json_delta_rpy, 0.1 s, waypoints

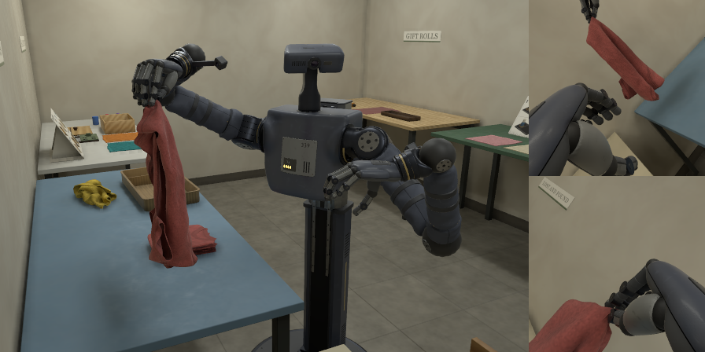R 638 -87 581, 63 12 -77, 75 14 64, 0, tips 15 39 125, 22 52 126, 5 52 127, -12 47 122, -28 49 109. L 455 298 361, 26 -46 -85, -41 74 -52, 60, tips 15 -9 124, 21 -84 126, 4 -85 125, -12 -85 121, -26 -83 111. Base. Camera 1364 680 724, -80 -52 -30, -54 84 -1

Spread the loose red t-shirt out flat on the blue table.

{"right": {"position": {"x": -0.6, "y": 0.2, "z": 0.4}, "rotation": {"roll": -0.1, "pitch": 0.2, "yaw": 0.0}, "thumb": {"thumb_x": 5.1, "thumb_y": 41.1, "thumb_z": -23.7}, "index": {"index_x": -3.2, "index_y": -25.0, "index_z": -12.1}, "middle": {"middle_x": 0.6, "middle_y": -15.0, "middle_z": -8.3}, "ring": {"ring_x": 0.0, "ring_y": 0.6, "ring_z": 0.0}, "little": {"little_x": 0.1, "little_y": 0.0, "little_z": 0.0}}, "left": {"position": {"x": -0.5, "y": 0.2, "z": 0.3}, "rotation": {"roll": 0.2, "pitch": 0.0, "yaw": 0.3}, "thumb": {"thumb_x": 0.1, "thumb_y": 0.3, "thumb_z": 0.0}, "index": {"index_x": 0.0, "index_y": -0.7, "index_z": 0.0}, "middle": {"middle_x": 0.0, "middle_y": 0.5, "middle_z": 0.0}, "ring": {"ring_x": 0.0, "ring_y": 0.2, "ring_z": 0.0}, "little": {"little_x": -0.8, "little_y": -3.4, "little_z": -2.1}}, "base": {"forward": 0.0, "left": 0.0, "turn_left": -12.9}}
